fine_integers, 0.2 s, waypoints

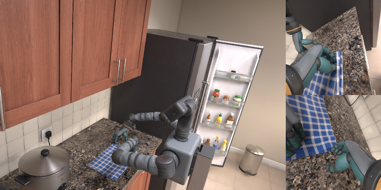R 547 -262 932, -11 -12 -99, 69 71 -16, 57, tips 15 10 125, 21 82 126, 4 83 125, -13 84 122, -28 86 110. L 401 -191 929, 2 -4 -100, -47 88 -4, 9, tips 16 -35 124, 20 -59 125, 4 -59 125, -13 -59 122, -28 -61 109. Camera -118 1004 1886, 37 -86 -35, -89 -43 14
54681,-26189,93157,-11516,-28492,2314,5684,1512,1040,12454,2104,8179,12561,378,8269,12541,-1275,8363,12194,-2785,8583,10964,40137,-19095,92916,-7521,30381,-651,915,1553,-3458,12395,2024,-5876,12534,384,-5870,12473,-1283,-5871,12160,-2800,-6074,10926

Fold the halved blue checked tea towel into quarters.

54604,-26248,92730,-11493,-28434,2492,6028,1526,1031,12448,2103,8876,12561,382,8276,12540,-1272,8382,12195,-2784,8579,10966,39854,-19175,93371,-7520,30386,-660,965,1592,-3481,12441,2014,-5868,12534,382,-5875,12561,-1282,-5877,12158,-2795,-6080,10924
